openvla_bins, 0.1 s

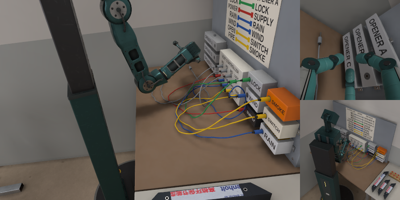R 256 -263 1235, 51 -19 84, 82 -20 -54, 27, tips 0 -22 152, 19 11 152, -19 11 152. Base. Camera 605, -11 -85 -52

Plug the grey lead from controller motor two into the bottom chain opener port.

128 130 140 121 118 119 47 128 128 128 128 128 128 128 128 128 128 128 128
